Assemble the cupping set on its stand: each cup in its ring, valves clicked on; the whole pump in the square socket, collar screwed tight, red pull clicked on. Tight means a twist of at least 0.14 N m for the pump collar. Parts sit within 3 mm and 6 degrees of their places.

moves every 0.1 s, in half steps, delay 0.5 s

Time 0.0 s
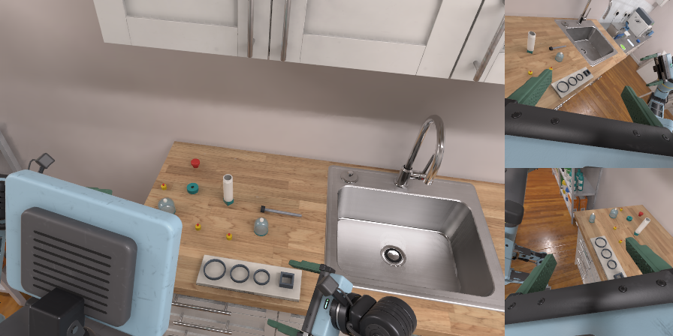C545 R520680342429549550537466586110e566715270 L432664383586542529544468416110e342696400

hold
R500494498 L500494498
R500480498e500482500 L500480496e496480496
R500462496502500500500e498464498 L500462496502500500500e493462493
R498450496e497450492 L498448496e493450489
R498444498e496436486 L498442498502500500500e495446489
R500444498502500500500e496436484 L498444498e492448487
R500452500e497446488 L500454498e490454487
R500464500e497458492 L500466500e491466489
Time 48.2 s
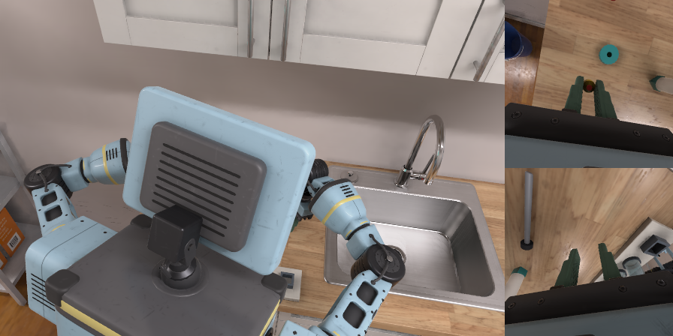C545 R534743430473595487543500410030e578699366 L445738466505595532598500483018e369698429

R537510544500534516500 L570500422498536500500
R539512546500532516500 L570502422500536500500
R537510542502526514500 L570502422500536500500e577506520
R530508535501520510500 L571504419498536500500e582504517
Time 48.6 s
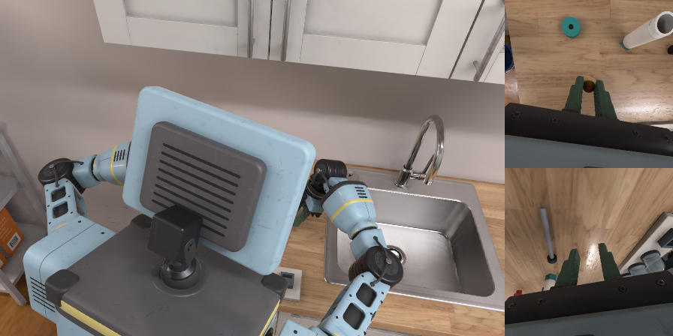C545 R540745437459591491519499402030e578701367 L459731450513595529590501457018e377698434

R521504524503514506500 L571506417498534498500e588506512
L569508418500534498500
R502502502500502500500 L569508420500532500500
L571510419500530500500
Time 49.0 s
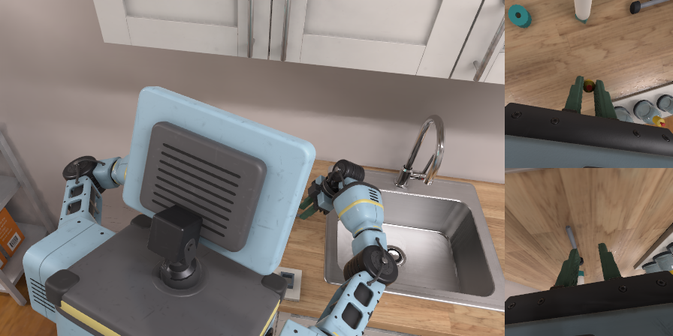C545 R548747447447585503494499400030e575702368 L474731433520595524575501434018e392700439

L570512422500528500500
L564514424500524500500
L555512435500518498500
L541510451500514498500
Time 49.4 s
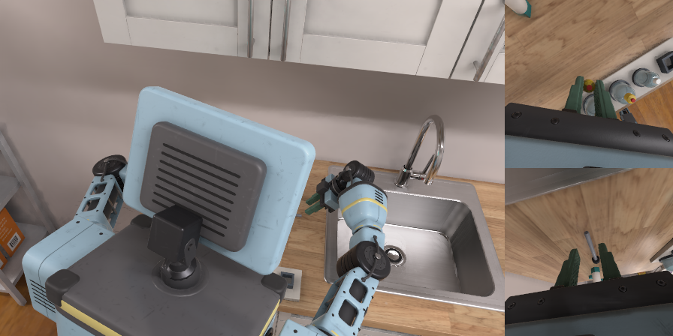C545 R553748452443582509483500401030e572702371 L490732415526595518556500417018e411702442

L525506471500508500500
L511502489
L502500498
hold
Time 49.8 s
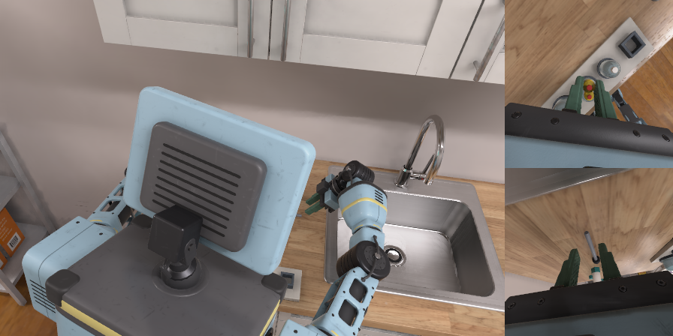C545 R553748452443582509483499401030e572702371 L504735398529595512537501407018e432704439

hold
L513502509
L524506513
L519516510
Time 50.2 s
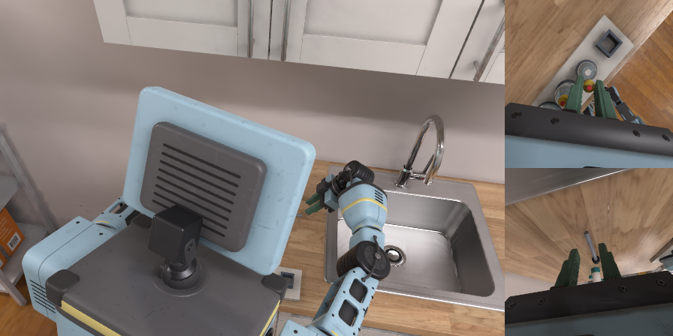C545 R553748452443582509483499401030e572702371 L511736391530595510531501405018e441704437

L511524505
L502524504
L500522502
L500520500
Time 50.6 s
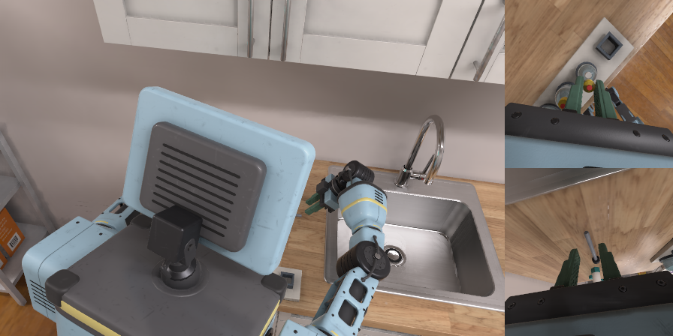C545 R553748452443582509483499401030e572702371 L513737392530595510531501405018e442705436

L500518500
hold
hold
L500508500
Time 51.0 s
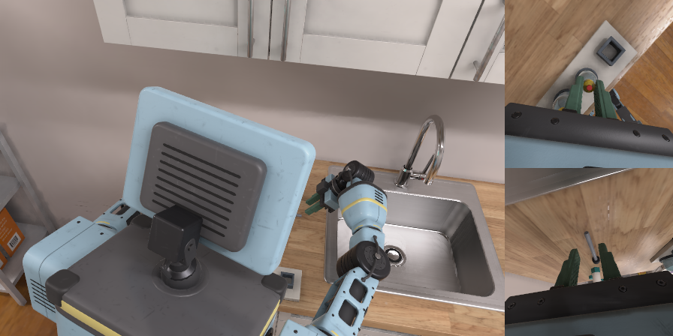C545 R553748452443582509483499401030e572702371 L514742393530595510531500405018e441707436

L500504500
hold
hold
L500500500500500500500
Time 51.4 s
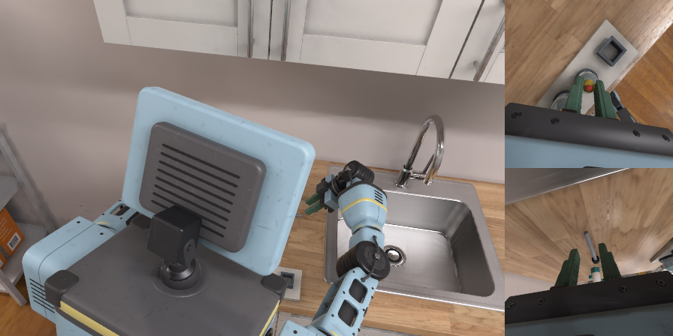C545 R553748452443582509483499401030e572702371 L515742393531595510531500405018e440708436

hold
hold
hold
L500500500500500500515
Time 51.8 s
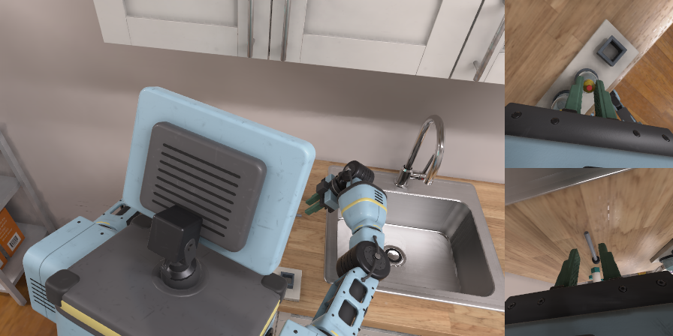C545 R553748452443582509483499401030e572702371 L515742393530595510531500405018e441708436

L500500500500500500513
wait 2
L498492500
L496474504
L492456517500498500500
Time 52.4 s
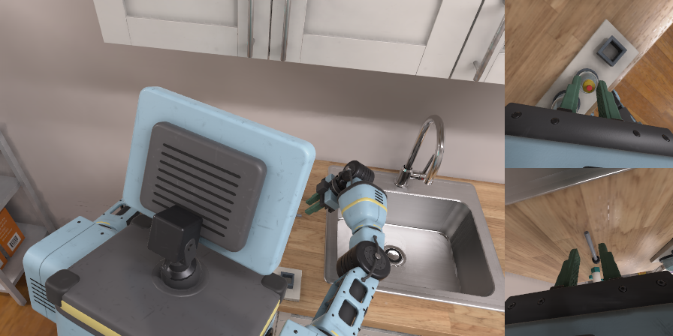C545 R553748452443582509483499401030e572702371 L515742393530595510531500405031e441708436

L480448538500490500500
L467450560498482500523
L459458579498476500500
L452468592500472500500e422458523
L449482596502468500500e416458520
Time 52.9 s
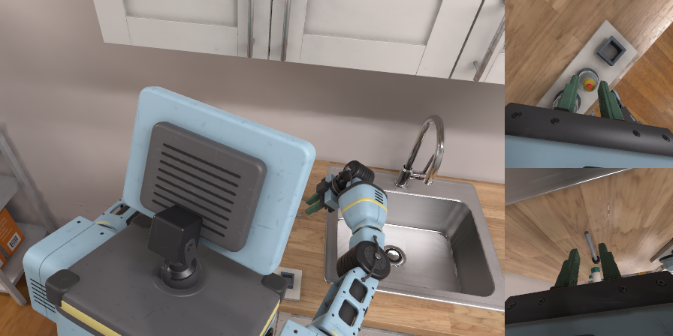C545 R553748452443582509483499401030e572702371 L514740393530595510531500405031e441706436

L449490596502468500500e419478511
L449498596500468500500e424496503
L447500599500468500500e427498498
L447500599500468500500
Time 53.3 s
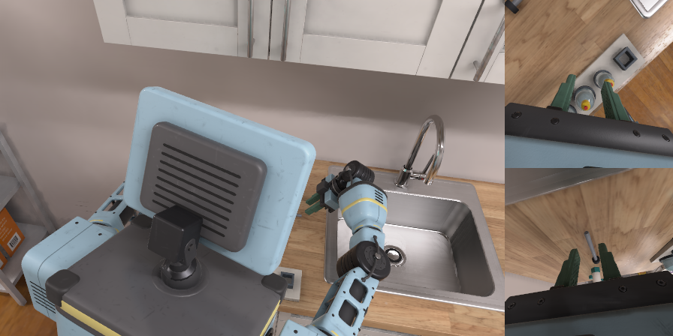C545 R553748452443582509483499401030e572702371 L507729408529595514544500410053e427698441

L449500596500470500500
L450500592502474500500
L455500582502480500500
L465500562502486500500
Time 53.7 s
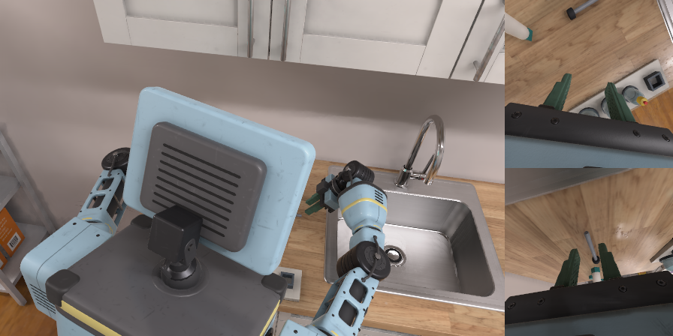C545 R553748452443582509483500401030e571701371 L495727429525595521565500424054e410695443

L477500543502490500500
L490500521
hold
L500500500500500500500
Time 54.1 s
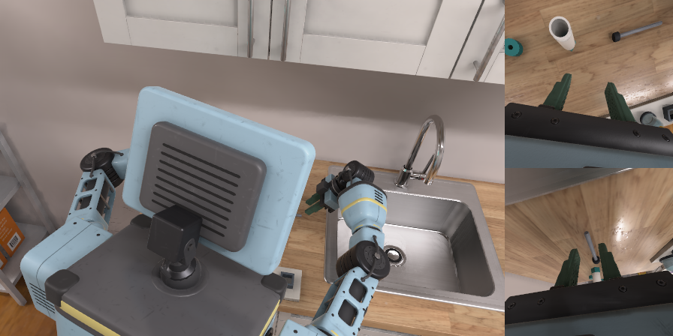C545 R553748452443582509483499401030e571702371 L486727447520595525578500437054e400695442

hold
L502506504
L512520519
L522534532
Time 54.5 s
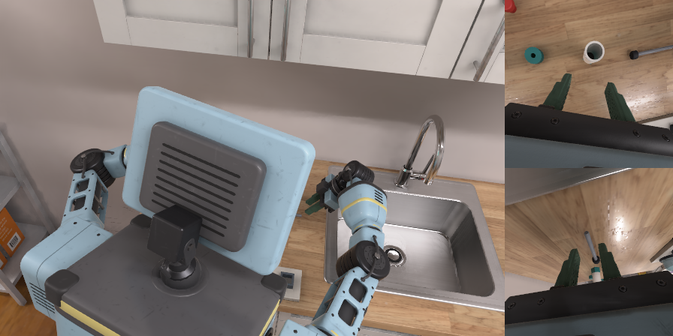C545 R553748452443582509483499401030e571701371 L480727457519594527583500444054e396695441

L529544541
L527544541
L522536532
L514524521
L507510511
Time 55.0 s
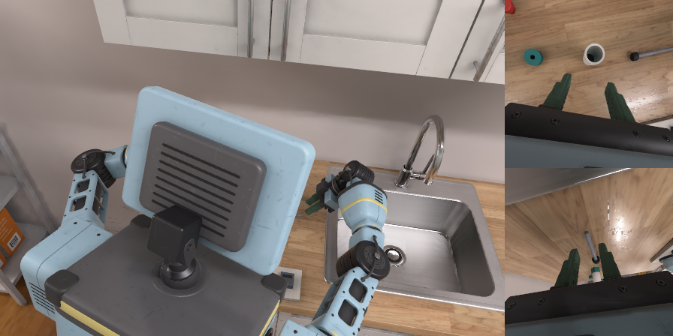C545 R553748452443582509483500401030e571701371 L481729459519594527583500444054e396696441

L502502504
hold
L500500500502500500468
hold
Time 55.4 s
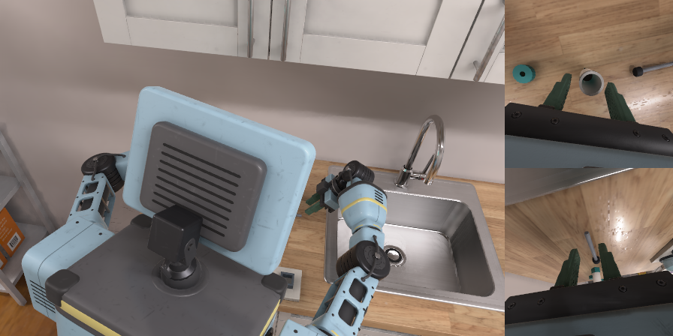C545 R553748452443582509483499401030e571701371 L487738467518595527583500444054e402700441

hold
hold
hold
hold
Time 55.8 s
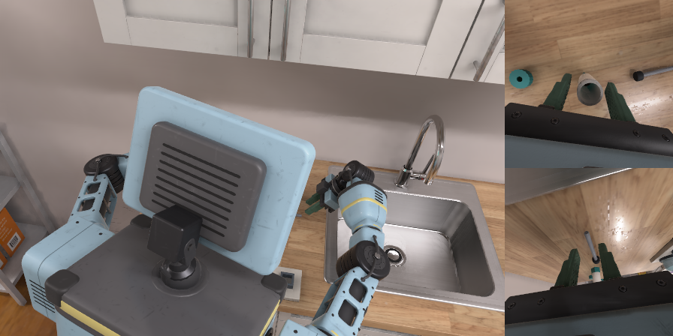C545 R553748452443582509483499401030e571701371 L488739468519594527583500444054e403700441

L500494496
L503476492498502500500
L512462481500506500500
L524458461500512500500
L534462442500518500500
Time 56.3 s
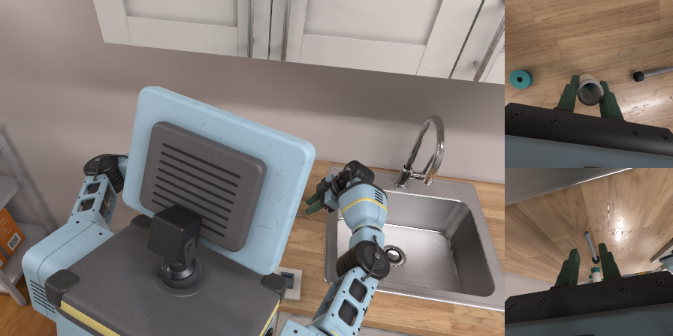C545 R553748452443582509483499401030e571701371 L488739468519594528583500444030e402700441

L542462427500524500500e529480507
L545468418498530500500
L549478414498534500500
L549486414500534500500
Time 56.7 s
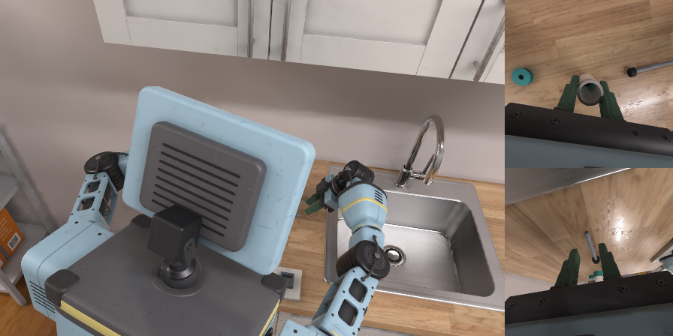C545 R553748452443582509483499401030e571701371 L490732464520594527580500440030e404698442

L548494412500534500500
L548498412500534500500
L548500412500534500500
L548500412500534500500
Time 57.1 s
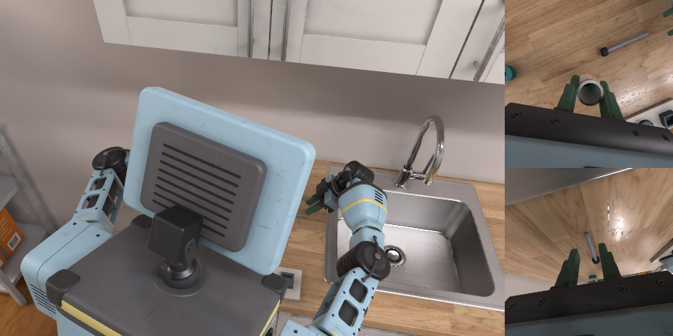C545 R553748452443582509483499401030e572702371 L500726447525594521565500424030e412694443

L548500410498534500500
L548502410498532500500
L547502414500528500500
L540500425500522498500
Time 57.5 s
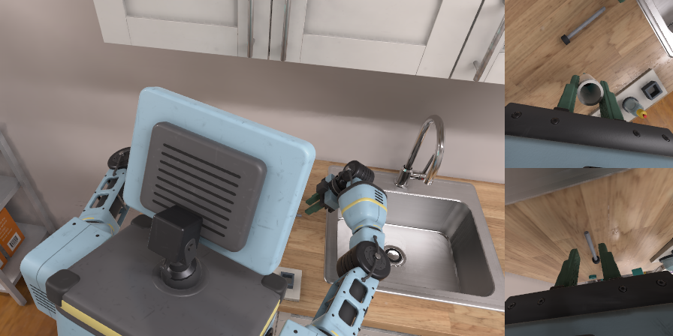C545 R553748452443582509483499401030e572702371 L510725427530594515543500410030e424694442

L532498442500516498500
L520500462500510500500
L510500483
hold
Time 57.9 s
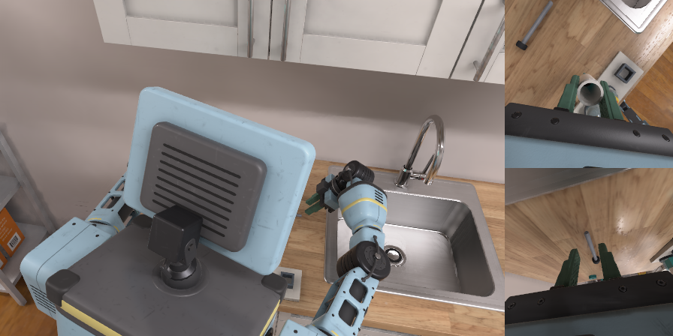C545 R553748452443582509483499401030e572702371 L519725410532594508523500403030e434695441

hold
hold
hold
L514502482
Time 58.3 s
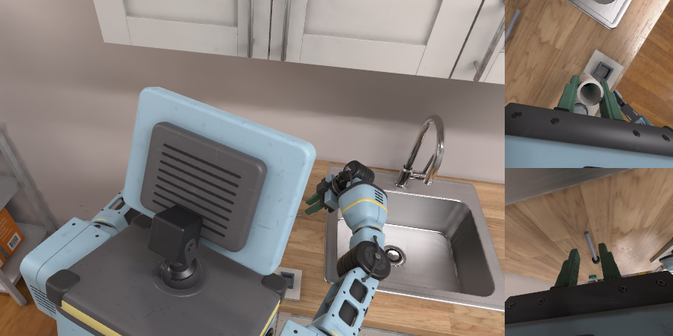C545 R553748452443582509483499401030e572702371 L525725399533594504513500401030e444694437

L526504467
L535506458
L534508460
L521518473
L509528489
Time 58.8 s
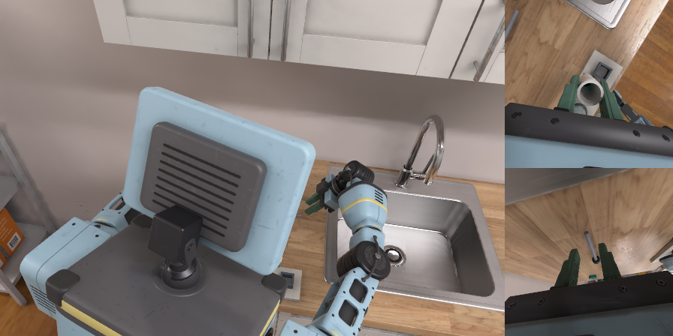C545 R553748452443582509483499401030e572702371 L526725399533594504513500401030e445694437

L502530498
L500526500
L500526500
L500522500
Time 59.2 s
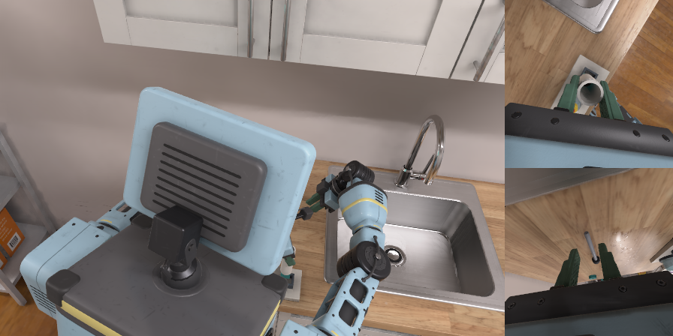C545 R553748452443582509483499401030e572702371 L533727390533594504513500401030e455695432

L500514500
hold
hold
L500500500500500500500
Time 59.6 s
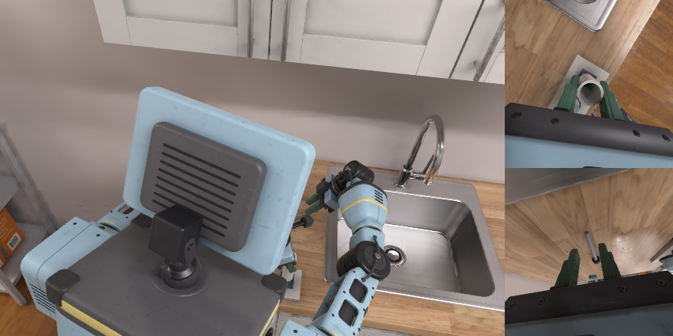C545 R553748452443582509483499401030e572702371 L533733390533594504513500401030e454698432

hold
hold
hold
L500500500500500500515
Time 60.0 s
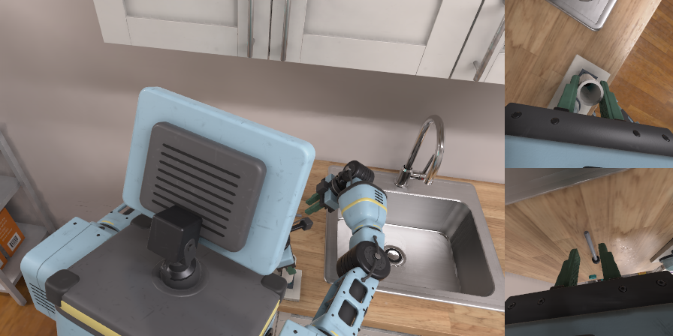C545 R553748452443582509483499401030e572702371 L533735390533594504513500401030e454699432

L500500500500500500513
hold
hold
hold
R490512503 L500484500
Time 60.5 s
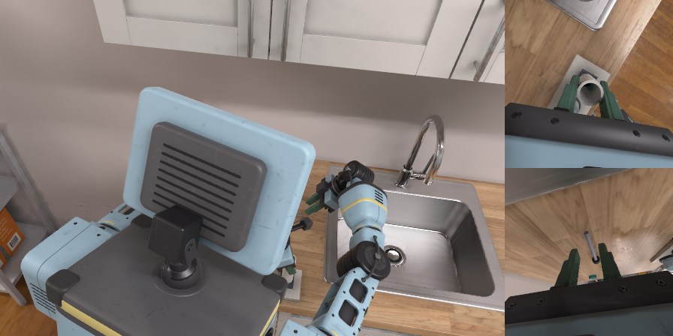C545 R553748452443582509483499401030e572702371 L533735390533594504513500401030e454699432

R479528506 L498462500
R467540508502498500500 L494436505498496502500
R465544508 L491414509498490504520
R470540505 L482404518499482506500
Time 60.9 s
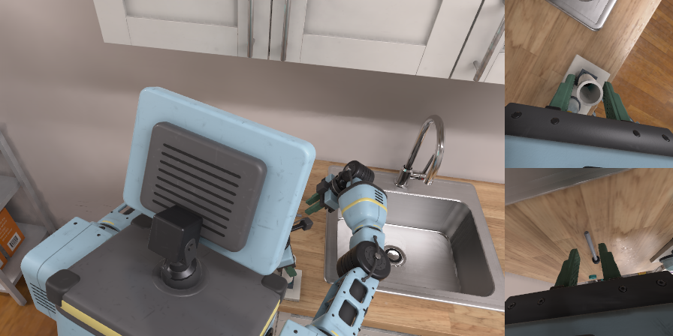C545 R553748452443582509483499401030e572702371 L533735390533594504513500401043e454699432

R478532504500500500469 L469408532499476506500e485420508
R486518504 L455430549497470508500e460426519
L443454563495466511500e442434523
L434486574495464511500e430462526
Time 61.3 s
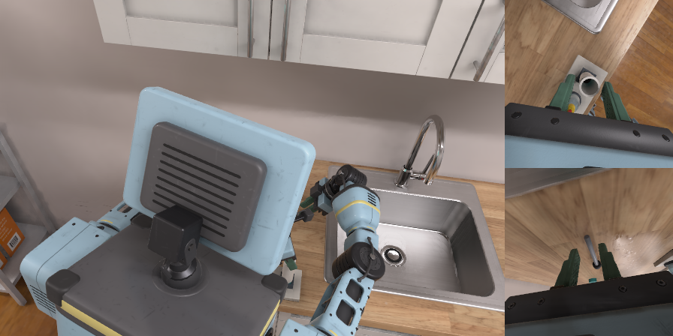C545 R548755453443582509484500401030e570704372 L532724390532595504515500401043e455695432

L431508580497466508500e425492527
L429528581495470509500
L430538576495474509500
L432542574495474507500
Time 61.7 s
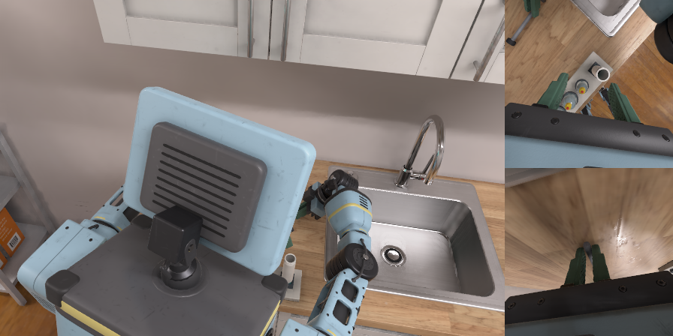C545 R544760454443582509484500401009e566707373 L525707399526596509534500406063e451679434

L434544576495474507500
L434546576495474507500
L434544574495474507500
L434544574495476507500
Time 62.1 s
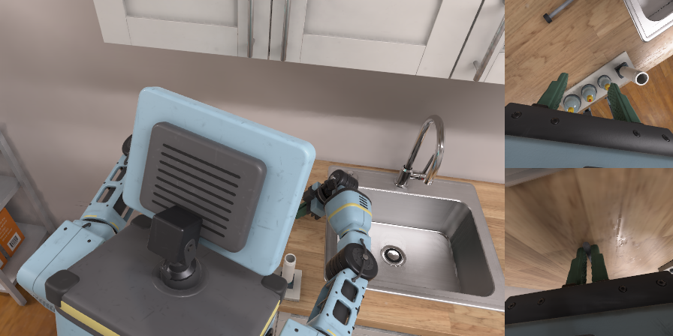C545 R544760454443582509484500401009e566707373 L508711417516598511558500418063e431678441

L434544574495476507500
L434544574496476504500
L434544574496476504500
L434544574494478505500
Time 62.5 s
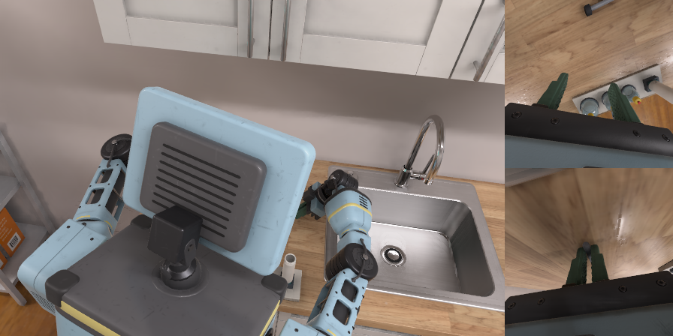C545 R544760454443582509484500401009e566707373 L493721433509599509573499431063e415685443

L436544574494478503500
L436544574494480503500
L434544574496482502500e463508490
L436544572496482502500e469506491
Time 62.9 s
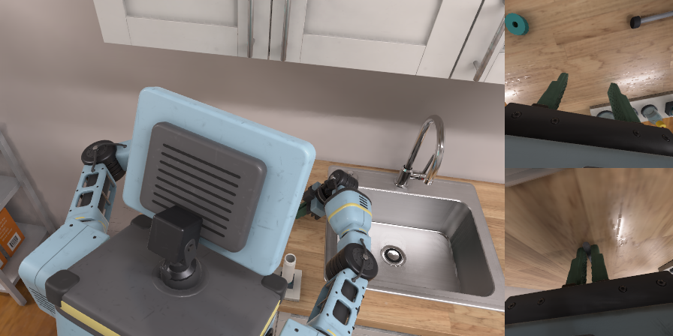C545 R544760454443582509484500401009e566707373 L479730449504600506584500446063e401690442

L439540569496484502500
L452532556498488502500
L465524542500492502500
L479514525500496500500
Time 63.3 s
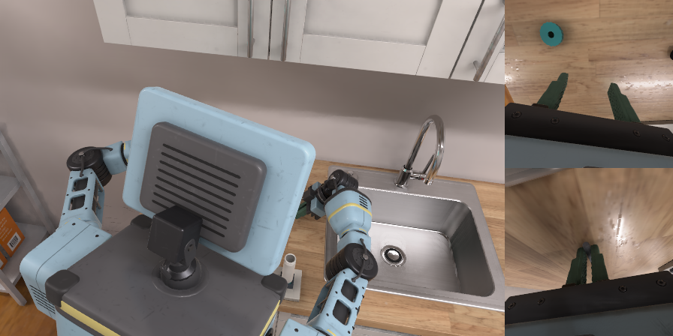C545 R544760454443582509484500401009e566707373 L465740465501600502591500459063e391693440

hold
hold
hold
hold
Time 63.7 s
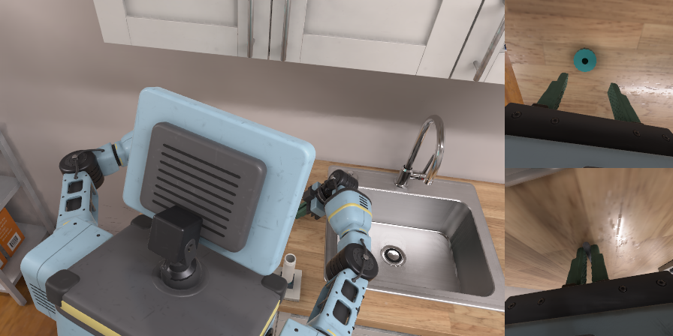C545 R544760454443582509484500401009e566707373 L454747477499600500595500468063e388695439

hold
R498484498500496498500
R497462494500492496500
R501442488499482490500 L500500500
R503438477498472484500
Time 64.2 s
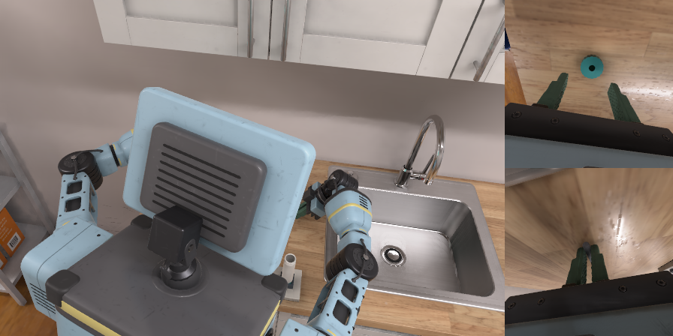C545 R544760454443582509484500401009e566707373 L453748478500600500595500468063e387695439

R503438475500468482500
R503442477500468482500
R503446477502468482500
R502446480502466484500
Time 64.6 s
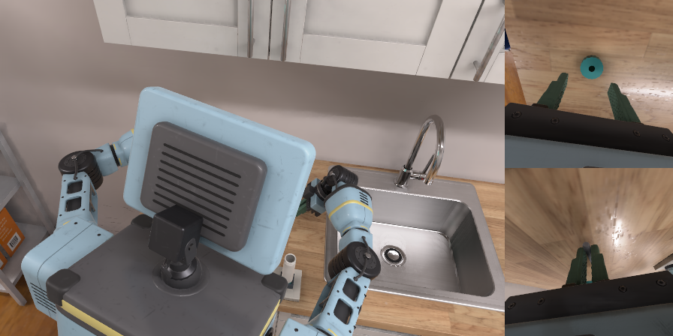C545 R544753453446584505491500400009e568704373 L453748479500600500595500468063e387695439

R504450481504466483500
R502450484504466481500
R504452483506468483500
R502454484508468483500
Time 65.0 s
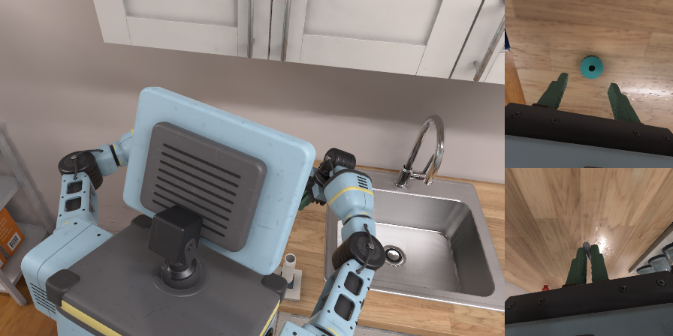C545 R544740448458591494516501401009e569695374 L453748478500600500595500468063e387695439

R504458483508468483500
R504456485508466485500
R505458487510468485500e511462491
R503460488511468487500e515460486
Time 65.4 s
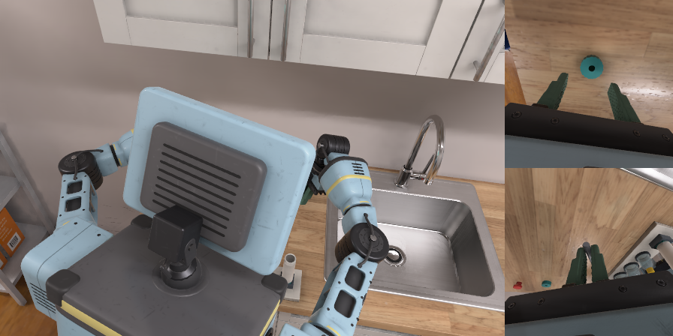C545 R545729444473596489540501408009e569687374 L453748478500600500595500468063e387695439

R502462486511466487500
R502466484513468488500
R502464484515468488500e525464475
R502468484515468488500e523462475
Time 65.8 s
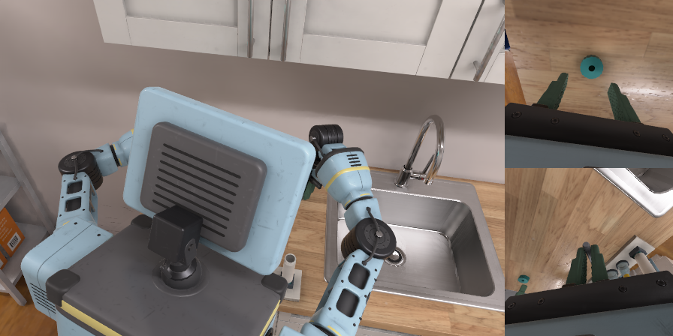C545 R546719441487599491562500421009e571680372 L453748478500600500595500468063e387695439

R500470484515468490500e523474475
R500472484515466492500
R500472482515466492500
R500474480515468494500
